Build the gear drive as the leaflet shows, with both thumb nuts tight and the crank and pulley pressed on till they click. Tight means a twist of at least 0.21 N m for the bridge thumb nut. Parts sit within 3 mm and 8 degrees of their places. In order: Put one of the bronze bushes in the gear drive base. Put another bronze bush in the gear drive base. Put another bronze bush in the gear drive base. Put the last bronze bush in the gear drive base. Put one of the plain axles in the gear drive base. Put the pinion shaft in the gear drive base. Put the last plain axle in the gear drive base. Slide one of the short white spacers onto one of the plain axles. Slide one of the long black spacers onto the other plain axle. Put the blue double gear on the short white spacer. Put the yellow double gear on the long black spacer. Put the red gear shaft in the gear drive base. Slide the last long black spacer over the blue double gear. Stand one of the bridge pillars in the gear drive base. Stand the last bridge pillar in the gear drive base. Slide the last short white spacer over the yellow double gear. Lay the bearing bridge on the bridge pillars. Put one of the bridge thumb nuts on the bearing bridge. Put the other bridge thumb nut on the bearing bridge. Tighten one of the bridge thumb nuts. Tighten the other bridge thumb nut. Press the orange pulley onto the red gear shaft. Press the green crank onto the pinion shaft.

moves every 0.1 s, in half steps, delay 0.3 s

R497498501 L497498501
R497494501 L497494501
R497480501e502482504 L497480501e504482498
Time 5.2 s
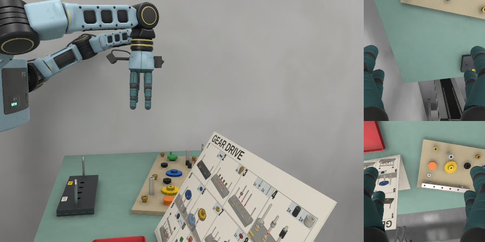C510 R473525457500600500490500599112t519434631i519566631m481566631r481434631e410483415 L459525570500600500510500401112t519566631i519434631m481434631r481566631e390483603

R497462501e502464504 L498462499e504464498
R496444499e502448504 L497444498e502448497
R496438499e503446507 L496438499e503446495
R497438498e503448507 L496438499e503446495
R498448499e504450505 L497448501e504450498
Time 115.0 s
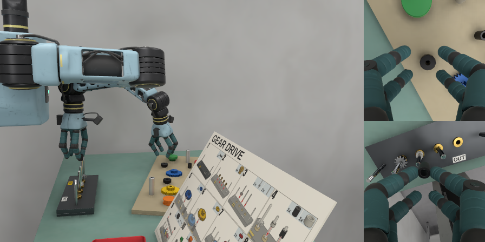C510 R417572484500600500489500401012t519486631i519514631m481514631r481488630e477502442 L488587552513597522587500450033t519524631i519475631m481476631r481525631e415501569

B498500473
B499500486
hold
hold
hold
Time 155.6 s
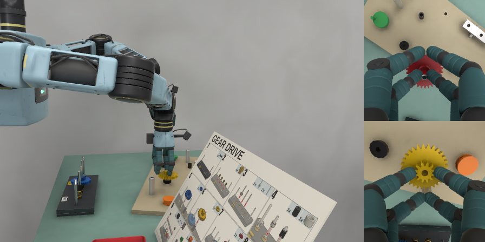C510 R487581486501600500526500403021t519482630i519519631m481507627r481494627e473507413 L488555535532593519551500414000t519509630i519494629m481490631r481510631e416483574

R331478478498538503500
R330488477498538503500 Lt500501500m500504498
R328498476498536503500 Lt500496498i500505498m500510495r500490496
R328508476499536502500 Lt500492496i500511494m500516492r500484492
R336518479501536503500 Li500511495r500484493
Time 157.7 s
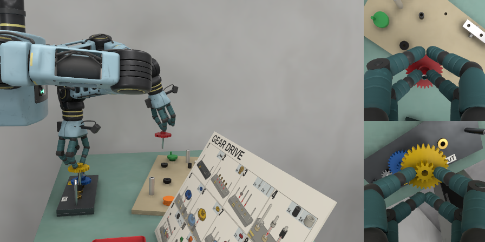C510 R418577479499600498473498404021t519482630i519519631m481507627r481494627e471505426 L488555535532593519551500414000t519509629i519494628m481490631r481510631e416483574

hold
Lm500504498
Lt500496498i500505497m500511495r500490495
Lt500492496i500511494m500516492r500484492
Lt500493497
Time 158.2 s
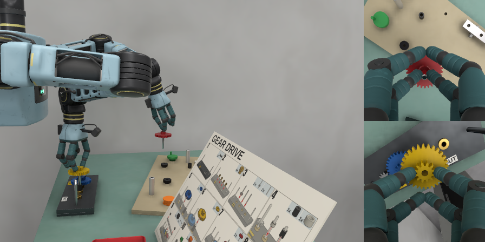C510 R418579479498600498473497404021t519482630i519519631m481507627r481494627e470507426 L488555535532593519551500414000t519509630i519494629m481490631r481510631e416483574

Lt500499500i500503499m500509496r500491496
R499508497 Lt500503502i500497502m500504499r500497499
R499520497 Li500497501
R499532497
R498536499 Lt500496498i500505497m500510495r500490495
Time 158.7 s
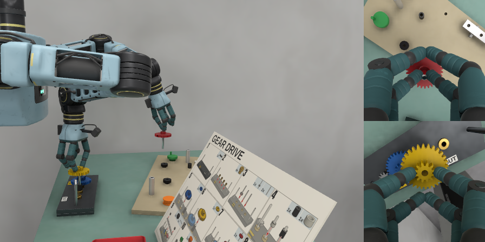C510 R418579479498600498473497404021t519482630i519519631m481507627r481494627e470507426 L488555535532593519551500414000t519508629i519495628m481491631r481510630e416483574

R498532499 Lt500492496i500511495m500516492r500484493
R498522499
R499514497 Lt500498499i500504499m500510496r500490496
R499510497 Lt500503501i500497502m500503499r500496499
Li500497501
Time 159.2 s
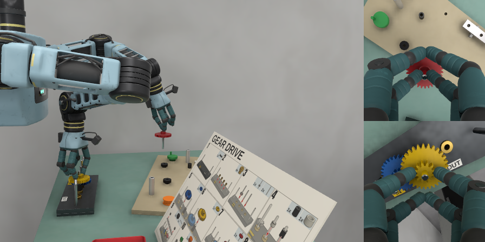C510 R419586479498600498473497404021t519482630i519519631m481507627r481494627e470510427 L488555535532593519551500414000t519508629i519496628m481491631r481510630e416483574

hold
R498504499 Lt500496498i500505497m500510495r500490495
Rt500509498m500495498r500505498 Lt500492497i500511495m500516492r500484492
hold
Lt500498500i500504499m500510496r500490496
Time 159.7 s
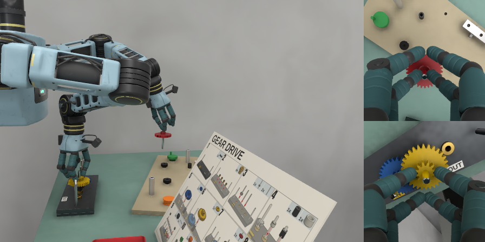C510 R419587479499600498473498404020t519483630i519520631m481507627r481494627e470510427 L488555535532593519551500414001t519510630i519493629m481490631r481511631e416483574

R497506498 Lt500503501i500497501m500504499r500497499
R497508498t500508498 Li500497501
R497510498t500504499i500491497m500498499r500502499
Rt500499500i500500499m500501500r500499500 Lt500496499i500505498m500511496r500490496
Rt500497500i500502499m500502500r500498500 Lt500492497i500511495m500516492r500484493
Rt500494501i500502500m500504500r500496500 Lt500492497
Rt500490502i500503500m500510502r500489502 Lt500498499i500504498m500510495r500489495
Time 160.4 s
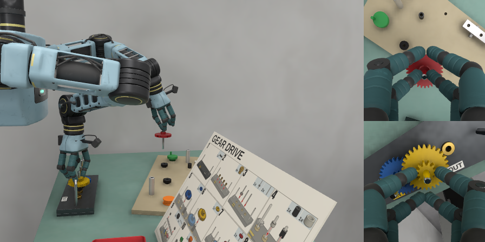C510 R419587479499600498472498404020t518484630i519521631m481507627r481494627e470511427 L488555535532593519551500414000t519510630i519493629m481490631r481511631e416483573

Rt500488503m500512503r500487503 Lt500503501i500497501m500503498r500496498
Rt500486504i500501500m500511503r500488503
Rt500485504i500498500m500508502
Rt500485504r500495501 Lt500496499i500504498m500511496r500490496
Rt500484504 Lt500492497i500510495m500516493r500484493
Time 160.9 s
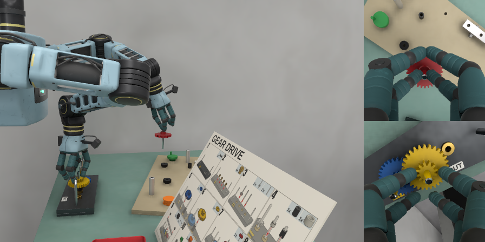C510 R419588479499600498472498404026t519484628i519525631m481514629r481487628e470511427 L488555535532593519551500414000t519508629i519495628m481491631r481510631e416483573

R499508502t500484503 Lt500493497i500510495
R499508502499500502500t500484503m500501500 Lt500498499i500504499m500510496r500490496
R499496502t500492501 Lt500503501i500497502m500504499r500497499
R498470499t500504499i500498500m500499500r500501500 Li500497501
R499444497t500512499m500498500r500502500 Lm500504498
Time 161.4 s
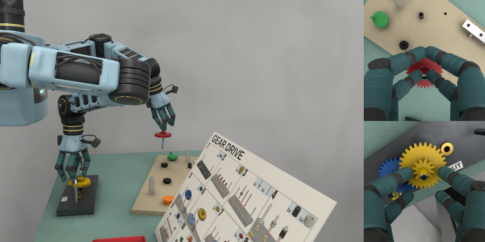C510 R419587478499600499472498404034t519474631i519524631m481523631r481477631e470511427 L488555534532593519551500414000t519507629i519496628m481491631r481510631e416483573

R501422496t500502499i500497500m500497500r500503500 Lt500496498i500505497m500511495r500490495
R529414496t500505499i500491498m500491498r500509498 Lt500492496i500511494m500516492r500484492
R574420494500502500500t500503499i500497499m500498499r500502499
R617438492t500508498i500493498m500494498r500506498 Lt500498500i500504499m500510496r500490496
R643456488500504500500t500504500i500504501m500504501r500496501 Lt500503502i500497502m500504499r500497499
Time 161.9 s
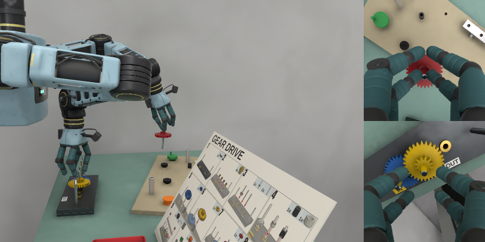C510 R419582479499600498472498404034t519472632i519522631m481522631r481478631e471507426 L488555535532593519551500414001t519510630i519493629m481490631r481511631e416483574

R653470485501504498500t500502500i500499500m500498500r500502500e504474411 Lt500503501
R654482486501504498500t500500501i500505501m500504501r500496501e500480425 Lt500501500m500504498
R655488489m500503501r500497501 Lt500496498i500505498m500511495r500490496
R655494489501504498500 Lt500492496i500511494m500516492r500484492
R656502487 L487492487500490500500t500493497r500484493
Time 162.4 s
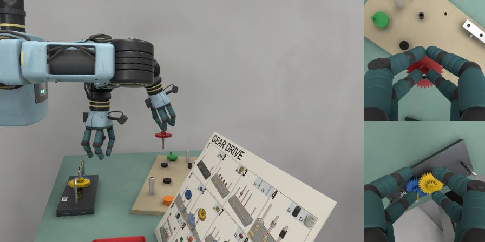C510 R442568477498600499471498404024t519478630i519518630m481518630r481482630e473500409 L488555535532593519551500414000t519510630i519494629m481490631r481511631e416483574

R656510487502504497500 L469480467500472500500t500498499i500504498m500510495r500490495
R639522487 L440472435500448500500t500503502i500497502m500503499r500496499
R609532489 L413474407500424500500t500503501i500497501e545466444
R570530492501502496500 L394484390500408500500e560470425
R535518495 L386492382502398501500t500496498i500505497m500511495r500490495e568474411
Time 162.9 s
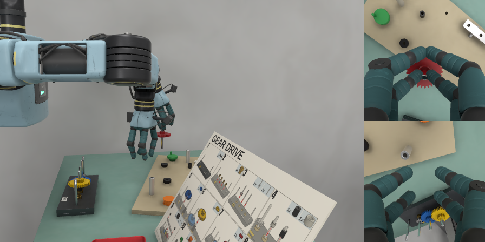C510 R472567475498600499468499405027t519478631i519521631m481521631r481479631e473499400 L487555534532593520554500416000t519508629i519496628m481491631r481510630e416483573

R511508498 L383500380501396503500t500492496i500511494m500516492r500484492e568488403
L383506380501396503500t500492497i500510495e562498402
L385512381501396503500t500498500i500504499m500511496r500490496e553506403
L384518383499396502500t500503502i500497502m500504499r500497499
L385524384499396502500t500503501
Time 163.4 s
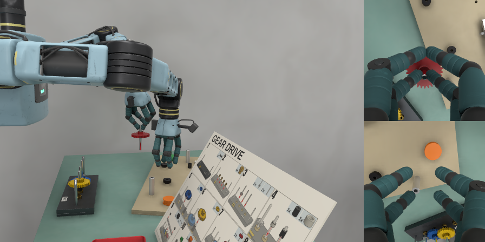C510 R491572474499600500467500406027t519478631i519521631m481521631r481479631e473502401 L465551511513593535595499468000t519508629i519496628m481491631r481510630e427476558

L384528386499398502500
L387538388499400502500t500496498i500505497m500511495r500490495
L390552392498402503500t500492496i500511494m500516492r500484492
L408564411498418503500t500492497
L435572439496442502500t500498500i500504499m500510496r500490496
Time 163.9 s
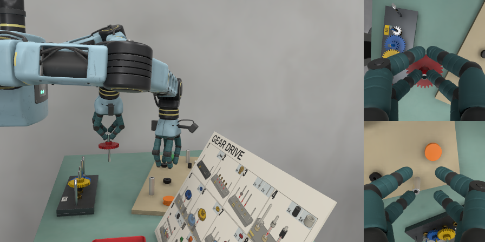C510 R491572474499600500467500406027t519478631i519521631m481521631r481479631e473502401 L440555486485593535591499543001t519510630i519493629m481490631r481511631e437478538

L462558467497468501500t500503502i500497502m500504499r500497499
L483534486t500503501i500497501
Lm500504498
Lt500496498i500505498m500511495r500490496
L497500501t500492496i500511494m500516492r500484492
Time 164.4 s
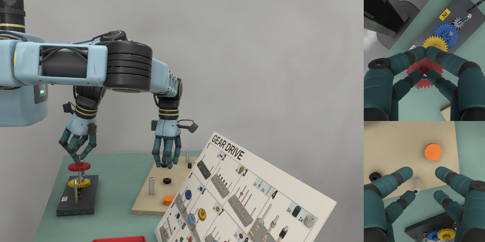C510 R491572473499600500467500406027t519478631i519521631m481521631r481479631e473502401 L423567469470593523558499582000t519508629i519495628m481491631r481510630e441485526

Lt500492497i500511495r500484493
Lt500498499i500504498m500510495r500490495
Lt500503502i500497502m500503499r500496499
R498498503 L498500503t500503501i500497501
hold
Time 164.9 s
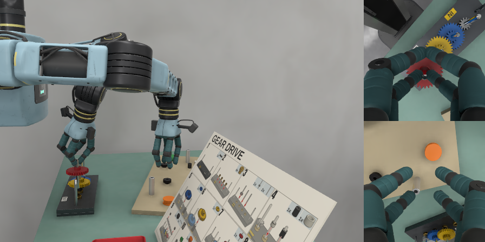C510 R491572474499600500467500406027t519478631i519521631m481521631r481479631e473502401 L422570468469593521555500584000t519508629i519496628m481491631r481510630e441486526

L498500503t500496498i500505497m500511495r500490495
Lt500492496i500511494m500516492r500484492
Lt500493497i500510495
Lt500498500i500503499m500511496r500490496
R492498504501500503500 L497502501t500503502i500496502m500504499r500497499
